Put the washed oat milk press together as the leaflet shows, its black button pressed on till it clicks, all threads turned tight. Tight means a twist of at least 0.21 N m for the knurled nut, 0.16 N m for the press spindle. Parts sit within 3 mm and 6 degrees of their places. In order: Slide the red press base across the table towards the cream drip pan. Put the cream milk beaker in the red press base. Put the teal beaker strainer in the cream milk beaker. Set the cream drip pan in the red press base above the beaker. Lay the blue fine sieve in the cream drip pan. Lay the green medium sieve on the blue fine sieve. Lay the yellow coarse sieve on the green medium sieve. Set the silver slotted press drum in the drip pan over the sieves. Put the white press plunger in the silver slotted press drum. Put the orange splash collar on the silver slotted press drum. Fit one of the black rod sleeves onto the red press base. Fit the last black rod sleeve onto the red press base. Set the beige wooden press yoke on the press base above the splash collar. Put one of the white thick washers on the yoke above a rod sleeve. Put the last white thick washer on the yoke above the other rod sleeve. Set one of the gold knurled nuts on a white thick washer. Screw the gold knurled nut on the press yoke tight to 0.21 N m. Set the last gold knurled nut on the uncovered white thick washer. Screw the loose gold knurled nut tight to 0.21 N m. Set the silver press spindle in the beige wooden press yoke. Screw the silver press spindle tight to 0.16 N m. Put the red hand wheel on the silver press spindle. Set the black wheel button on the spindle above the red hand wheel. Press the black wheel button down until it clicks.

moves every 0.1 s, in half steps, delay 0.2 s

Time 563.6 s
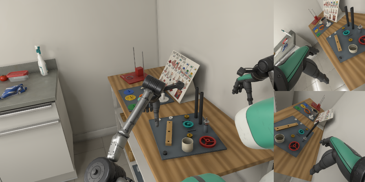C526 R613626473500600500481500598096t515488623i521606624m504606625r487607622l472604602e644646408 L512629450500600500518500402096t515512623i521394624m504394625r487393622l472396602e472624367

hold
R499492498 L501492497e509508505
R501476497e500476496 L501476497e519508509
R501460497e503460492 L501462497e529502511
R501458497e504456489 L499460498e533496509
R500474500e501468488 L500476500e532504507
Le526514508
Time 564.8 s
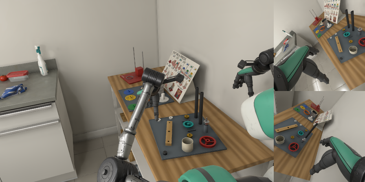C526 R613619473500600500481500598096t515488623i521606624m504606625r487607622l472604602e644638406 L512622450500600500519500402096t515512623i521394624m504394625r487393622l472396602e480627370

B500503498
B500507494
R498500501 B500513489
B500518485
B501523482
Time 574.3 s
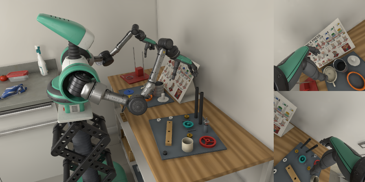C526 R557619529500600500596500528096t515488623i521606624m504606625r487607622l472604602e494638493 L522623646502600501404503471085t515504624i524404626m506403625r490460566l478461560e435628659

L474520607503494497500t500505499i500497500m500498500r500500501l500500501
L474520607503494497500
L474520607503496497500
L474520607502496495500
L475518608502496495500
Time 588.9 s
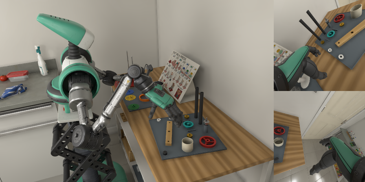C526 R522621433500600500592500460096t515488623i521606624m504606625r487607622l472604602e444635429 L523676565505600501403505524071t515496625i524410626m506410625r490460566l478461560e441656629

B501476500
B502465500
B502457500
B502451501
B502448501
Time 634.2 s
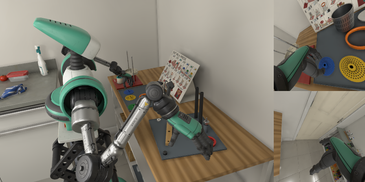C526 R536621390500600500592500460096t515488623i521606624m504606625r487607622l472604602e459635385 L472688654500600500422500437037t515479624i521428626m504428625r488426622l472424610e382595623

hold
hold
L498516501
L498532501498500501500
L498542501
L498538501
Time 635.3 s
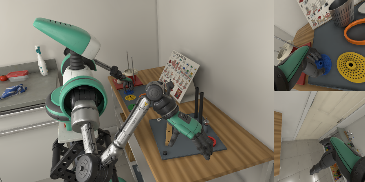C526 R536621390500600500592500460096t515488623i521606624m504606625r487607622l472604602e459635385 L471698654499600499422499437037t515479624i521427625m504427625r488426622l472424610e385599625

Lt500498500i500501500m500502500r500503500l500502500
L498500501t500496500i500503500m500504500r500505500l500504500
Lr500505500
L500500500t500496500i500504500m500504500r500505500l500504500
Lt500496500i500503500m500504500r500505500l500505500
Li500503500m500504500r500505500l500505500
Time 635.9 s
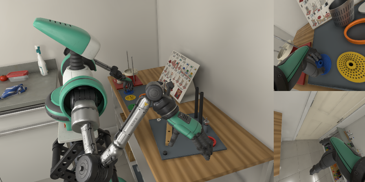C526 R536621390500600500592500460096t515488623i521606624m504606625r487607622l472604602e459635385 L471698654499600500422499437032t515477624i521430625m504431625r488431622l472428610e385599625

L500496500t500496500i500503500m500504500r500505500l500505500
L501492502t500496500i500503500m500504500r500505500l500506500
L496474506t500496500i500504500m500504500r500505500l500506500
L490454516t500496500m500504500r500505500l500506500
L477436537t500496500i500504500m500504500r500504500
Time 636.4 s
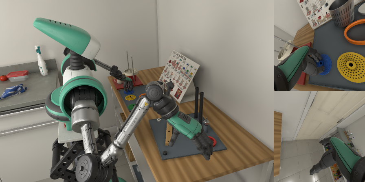C526 R536621390500600500592500460096t515488623i521606624m504606625r487607622l472604602e459635385 L471697654499600499422499437021t515471624i521434625m504437625r488439622l472436610e385598625

L467426557t500496500i500504500m500504500
L461424573t500496500m500504500e476462480
L462426579t500496500i500504500e479474483
L465430582497500499500t499496500i500504500
L468434583t500498499i500501500
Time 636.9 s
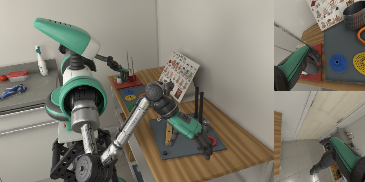C526 R536621390500600500592500460096t515488623i521606624m504606625r487607622l472604602e459635385 L464680667499600500422500437010t516466624i521440625m504443625r488443622l472441610e379590621

L478434587t500491497i500503499m500503499
L492438587t500499500i500501500m500499500
L519444588t500494498i500503499m500501499
L543454584t501491497i500505498m500502499
L565474574502500499500t502487495i499507498
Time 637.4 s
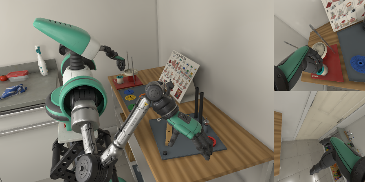C526 R536621390500600500592500460096t515488623i521606624m504606625r487607622l472604602e459635385 L459663690500600499422499437001t515460623i521444625m504444625r488443622l472441610e378591621

L572494561502500499500
L563516550t500499500i500502500m500499501
L546526538t500508503i500499501m500498502
L526528523t500508503
L512524512
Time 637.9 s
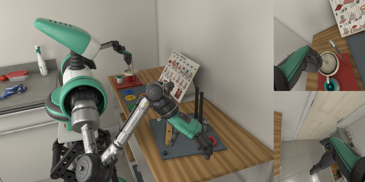C526 R536621390500600500592500460096t515488623i521606624m504606625r487607622l472604602e459635385 L474660707500600499422499437000t515455622i521445625m504446624r488443622l472441610e398606629

L504514505m500499500
hold
L500500500
hold
hold
hold
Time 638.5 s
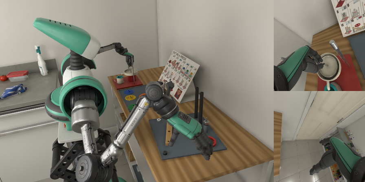C526 R536621390500600500592500460096t515488623i521606624m504606625r487607622l472604602e459635385 L477664709500600500422500437004t515462624i521444626m504444625r488443622l472441610e405611630

L495484489t500506500i500495500m500495500r500495500l500495500
L484472474t500511500i500489500m500489500r500489500l500490500
L462474451t500515500i500485500m500486500r500487500l500489500
L444492431t500511500r500489500l501490500
L435512422e408426468
L436528419
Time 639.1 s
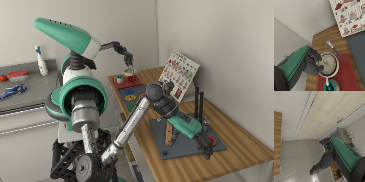C526 R537621390500600500592500460096t515488623i521606624m504606625r487607622l472604602e459635385 L474660704500600500422500437022t515471624i521435626m504434625r488434622l472432610e396605629

L451542417
L467550414
L494554410
L516552411
L534552412501500502500
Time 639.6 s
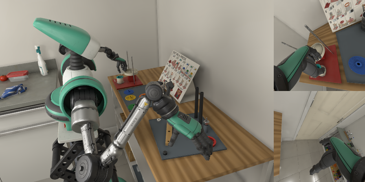C526 R536621390500600500592500460096t515488623i521606624m504606625r487607622l472604602e459635385 L460668683500600500422500437034t515478624i521428626m504429625r488428622l473427610e378589620

L541550417e511516510
L544554424e514532516
L542552439e517538518
L527546459
L517532479
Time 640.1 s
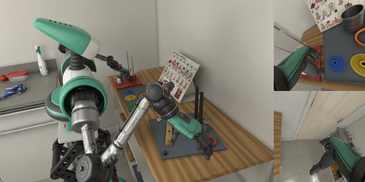C526 R536621390500600500592500460096t515488623i521606624m504606625r487607622l472604602e459635385 L467681661500600500422500437034t515478624i521428626m504429625r488428622l473427610e380589621

L506518493
hold
L500500500
hold
hold
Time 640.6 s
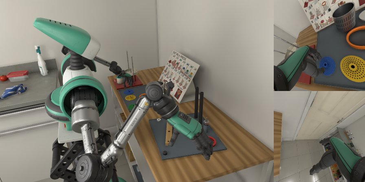C526 R536621390500600500592500460096t515488623i521606624m504606625r487607622l472604602e459635385 L471689655500600500422500437034t515478624i521428626m504429625r488428622l473427610e383594623

hold
L499516498
L500532496
L502542495499500498500
L502538499
L500530500
L500518500
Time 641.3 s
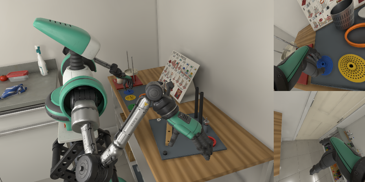C526 R536621390500600500592500460096t515488623i521606624m504606625r487607622l472604602e459635385 L472694654500600500422500437034t515478624i521428626m504429625r488428622l473427610e384596625

L500508500
hold
hold
L498506501
Lt500497500i500503500m500503500r500503500l500502500
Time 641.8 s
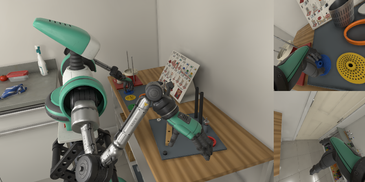C526 R536621390500600500592500460096t515488623i521606624m504606625r487607622l472604602e459635385 L472698654501600500422500437034t515478624i521429626m504429625r488428622l473427610e386598625

L500502500t500495500i500506500m500505500r500505500l500504500
L500500500m500505500r500505500
Lt500495500i500506500m500505500r500505500l500504500
Lt500495500i500506500m500505500r500505500l500505500
L500500500i500506500m500505500r500505500l500505500
Lt500495500i500506500m500505500r500505500l500506500
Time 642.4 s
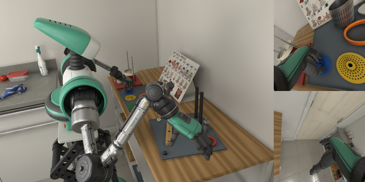C526 R536621390500600500592500460096t515488623i521606624m504606625r487607622l472604602e459635385 L472698654500600499422500437025t515474624i521434626m504434625r488433622l473431610e386598625

Lt500495500i500506500m500503500r500505500l500506500
Lt500497499i500503499m500501499r500507500l500507500
Lt501491498i500505498m500502499
L500500500t502484495i500507497m500504498
Lt502485495
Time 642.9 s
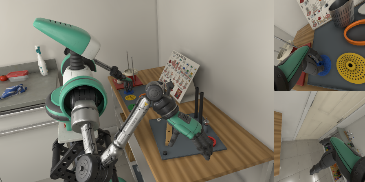C526 R536621390500600500592500460096t515488623i521606624m504606625r487607622l472604602e459635385 L472697654501600500422500437016t515471625i521441626m504439626r488441622l473440610e386598625

Lt501488497i500508498m500505499r500502500l500502500
Lm500505498
L500498500
Li499508497
L500496500
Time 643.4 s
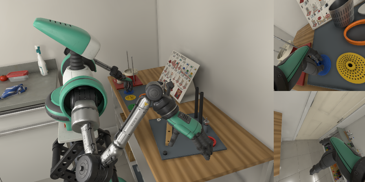C526 R536621390500600500592500460096t515488623i521606624m504606625r487607622l472604602e459635385 L472697654500600500422500437014t515469624i522441626m504439626r488446622l472444610e386598625

L501492502
L495476509
L488458521
L475442542
L464434561
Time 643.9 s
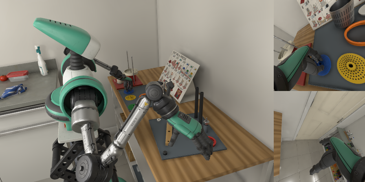C526 R536621390500600500592500460096t515488623i521606624m504606625r487607622l472604602e459635385 L472695654500600500422500437014t515469625i521441626m504440625r488446622l472444610e385597625

L459428574
L459428578e484466483
L464430578
L468428579
L481426579
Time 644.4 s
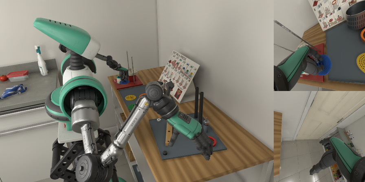C526 R536621390500600500592500460096t515488623i521606624m504606625r487607622l472604602e459635385 L463679670500600500422500437014t515469625i521441626m504440625r488446622l472444610e380586621

L497426580
L523440579
L548454579t501486496m501504499
L564478576t502485495i499509497
L567498568500500500500t502483495i499510497
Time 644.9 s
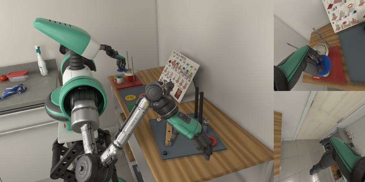C526 R536621390500600500592500460096t515488623i521606624m504606625r487607622l472604602e459635385 L461661691501600500422500437014t515469625i521441626m504440625r488447622l472444610e381591622

L558516555m500506498
L544526539i499511496
L526526523t502484495
L514522511
L504512505
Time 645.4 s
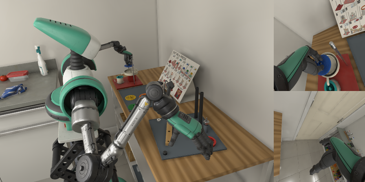C526 R536621390500600500592500460096t515488623i521606624m504606625r487607622l472604602e459635385 L476660707500600499422500437013t515468624i521441626m504439626r488447622l472444610e401609629

hold
hold
hold
hold
L500502500
L502506499
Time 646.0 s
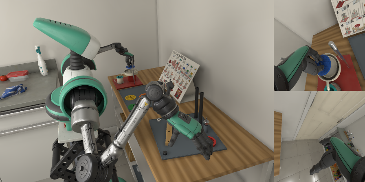C526 R536621390500600500592500460096t515488623i521606624m504606625r487607622l472604602e459635385 L477663709500600500422500437013t515468624i521441626m504439626r488447622l472444610e404611630

L502508499502500499500
L502508499
L500506500
L500508500
L500510500
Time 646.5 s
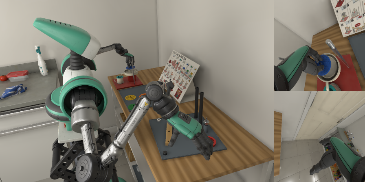C526 R536621390500600500592500460096t515488623i521606624m504606625r487607622l472604602e459635385 L478665708501600501422501437013t515468624i521441626m504439626r488447622l472444610e404611630

L500510500
L500510500
L500510500
L500512500
L500514500
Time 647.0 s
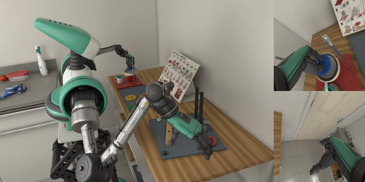C526 R536621390500600500592500460096t515488623i521606624m504606625r487607622l472604602e459635385 L478668708501600501422501437013t515468624i521441626m504440626r488447622l472444610e404612630

L500512500t500484494
L500510500
L500510500
L500512500
L500512500
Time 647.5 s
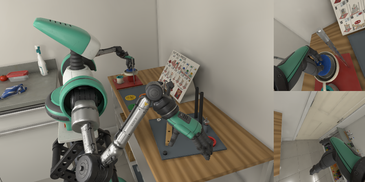C526 R536621390500600500592500460096t515488623i521606624m504606625r487607622l472604602e459635385 L478671708501600501422501437013t514469624i521441626m504440626r488447622l472444610e405613630

L500512500
L500510500
L500510500
L500510500
L500512500
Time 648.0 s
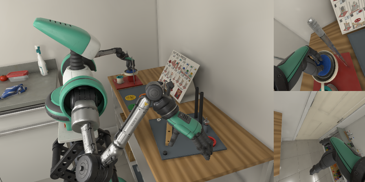C526 R536621390500600500592500460096t515488623i521606624m504606625r487607622l472604602e459635385 L478674708501600501422501437013t514469624i521441626m504440626r488447622l472444610e405614630

L500512500
L500512500
L500508500t502484495m501506497
L500504500
hold
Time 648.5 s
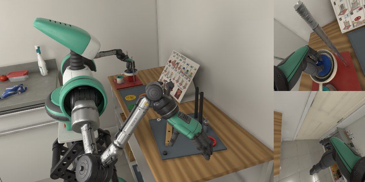C526 R536621390500600500592500460096t515488623i521606624m504606625r487607622l472604602e459635385 L478677708501600501422501437013t514469624i521441626m504440626r488447622l472444610e406615629

hold
Lt501492498i500505498m500503499
Lt499500500i500500501m499500500
L501500497t500501500i500499500m500499500r500499500l500499500
L501496497t500502500i500498500m500498500r500498500l500498500
L499476498500502500500t500502500m501498500r500497500l500497500
L497448497500504500500t500502500i500497500m500497500r500496500l500496500
L484424481500510500500t501507500i500490500m500492500r500487500l500488500
L468420460500518500500i500489500m500491500
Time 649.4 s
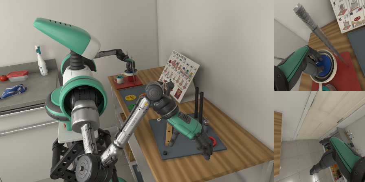C526 R536621390500600500592500460096t515488623i521606624m504606625r487607622l472604602e459635385 L478675708501600501422501438019t514472624i521439626m504437626r488445622l472443610e405614629

L446454439500522500500t501505500i500492500r500489500l500491500
L431496426500522500500r500493500l500492499e412414472
L425518418498522501500
L429520414497520499500
L455518402498520501500l500499500
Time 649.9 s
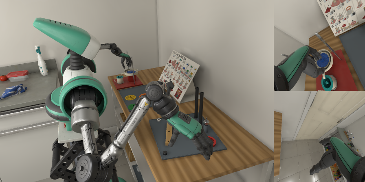C526 R536621390500600500592500460096t515488623i521606624m504606625r487607622l472604602e459635385 L468663697500600502414501449035t515478624i521428626m504428626r488430622l472429610e389598626

L485520390498520501500
L510522383498522501500
L520524385498522501500
L525524387498522501500
L526524389498520501500
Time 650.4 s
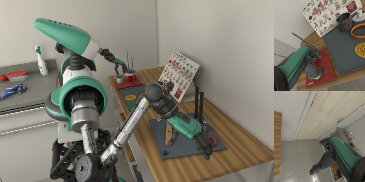C526 R536621390500600500592500460096t515488623i521606624m504606625r487607622l472604602e459635385 L459668671501600501406501466036t515479624i521428626m504428626r488428622l472426609e375585617

L530524389498520501500e514472496
L530524389498522501500e525472502
L533524390498522501500e534472506
L533524395500520500500e546468510
L531524404500518500500e560464510
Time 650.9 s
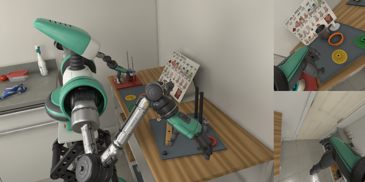C526 R536621390500600500592500460096t515488623i521606624m504606625r487607622l472604602e459635385 L466674642500600500401500484036t515479624i521428626m504428626r488428622l472426609e377578616

L528522412500516500500e552480511
L526522413498516501500e516526519
L529524405497516499500
L532526402499518498500
L534528401502520499500
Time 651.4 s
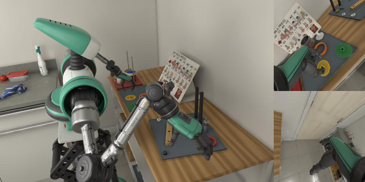C526 R537621390500600500592500460096t515488623i521606624m504606625r487607622l472604602e459635385 L473680617499600500400499500036t515479624i521428626m504428626r488428622l472426609e387574619

L531528409500518500500
L524524432500512500500
L516518458
L506510480500502500500
hold
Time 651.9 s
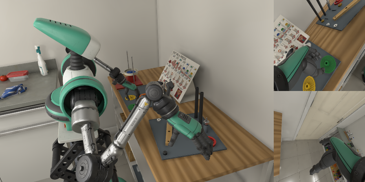C526 R536621390500600500592500460096t515488623i521606624m504606625r487607622l472604602e459635385 L481686594500600500401500515036t515479624i521428626m504428626r488428622l472426609e390594626

hold
hold
L498518505
L499534507
L499542507
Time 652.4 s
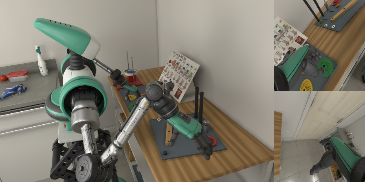C526 R536621390500600500592500460096t515488623i521606624m504606625r487607622l472604602e459635385 L482688592500600500401500516036t515479624i521428626m504428626r488428622l472426609e391597627

L500538504
L499530503
L498518501
L498508501
L498506501i500499500
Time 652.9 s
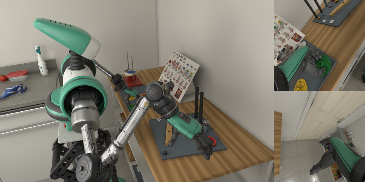C526 R536621390500600500592500460096t515488623i521606624m504606625r487607622l472604602e459635385 L482697593500600500401500516035t515479624i521429626m504428626r488428622l472426609e393603628

Lm500501500
hold
Lt500498501i500503500m500503500r500503500l500503500
L497504503500500500500t500495500i500505500m500505500r500505500l500505500
L498502505m500505500r500505500l500505500
L498502505t500494500i500505500m500506500r500506500l500505500
Li500505500m500505500r500506500l500505500
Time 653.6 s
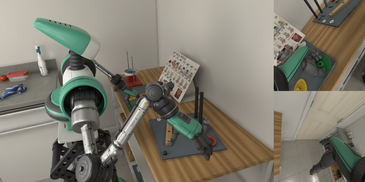C526 R536621390500600500592500460096t515488623i521606624m504606625r487607622l472604602e459635385 L482697593500600500401501516032t515478625i521431625m504430626r488430622l472428609e393603628

Lt500495500i500505500m500506500r500506500l500505500
Lt500495500i500505500m500506500r500506500l500505500
Lt500495500i500506500m500501500r500506500l500505500
Lt500494500i500501500l500505500
Lt500494499
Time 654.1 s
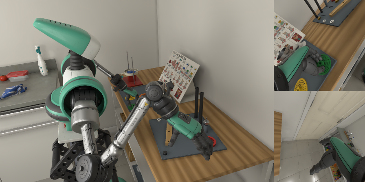C526 R536621390500600500592500460096t515488623i521606624m504606625r487607622l472604602e459635385 L481697593500600500401500516019t515472625i521438626m504438626r488439622l472436609e393602628

Li500504499m500504499r500503500l501505500
L500502500t500489497i500509498m500506498
Lt501484494i499513496m500508497
L500498500t501483494l500501500
L497494503t501482494i499512496m500507498r500502500l500502500
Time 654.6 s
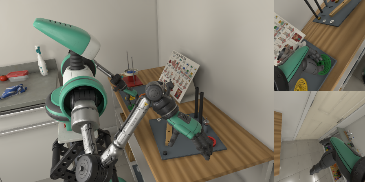C526 R536621390500600500592500460096t515488623i521606624m504606625r487607622l472604602e459635385 L481697593501600500401501516015t515469625i521439626m504439626r488445622l473443609e393602628

L495480518500498500500
L491468537500494500500l500501500
L481462568500486500500
L472464592500480500500
L467466605500476500500
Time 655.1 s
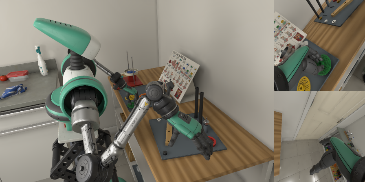C526 R536621390500600500592500460096t515488623i521606624m504606625r487607622l472604602e459635385 L480694597500600500401500514013t515468624i521440626m504440626r488447622l473445609e391598627

L468466607500476500500
L469468609500476500500
L469468609500476500500
L469468609500476500500
L472466607502476499500
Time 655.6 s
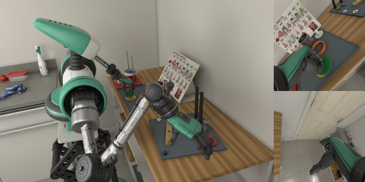C526 R536620390500600500592500460096t515488623i521606624m504606625r487607622l472604602e459635385 L473685623501600499400501494013t515468624i521441626m504440626r488447622l473445609e389577621

L476466606500476500500
L472464607500476500500
L470462606500476500500e537486490
L472460606500476500500e513498499
L476456606500476500500e510502502
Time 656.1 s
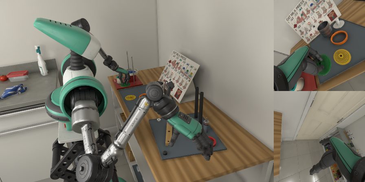C526 R536621390500600500592500460096t515488623i521606624m504606625r487607622l472604602e459635385 L465676651501600500404501473013t515468624i521441626m504440626r488447622l473445609e411558613

L478452605501476502500e521504503
L489448604503476501500e528508504
L499450604502476499500e536516507
L520456601500474500500e544528515
L541466598500474500500e553540520
